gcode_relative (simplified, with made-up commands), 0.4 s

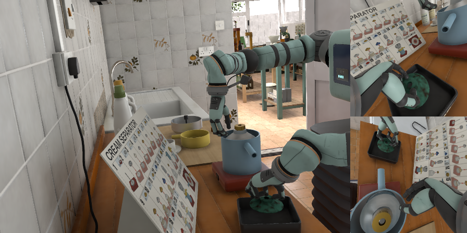R 492 20 187, -38 -34 -86, 66 55 -51, 15, tips 13 25 105, 20 52 105, 6 53 105. L 460 264 64, -18 -33 -93, -91 42 3, 18, tips 14 -18 91, 14 -59 92, 5 -38 53. Base. Camera 747 1065 502, -9 -97 -23, -99 12 -10

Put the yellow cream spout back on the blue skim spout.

T1 G91 G1 X8.1 Y-79.6 Z6.8 A3.4 B-2.0 C9.9 S17.2
T2 G91 G1 X0.1 Y-0.5 Z0.1 A0.0 B0.0 C0.0 S2.6
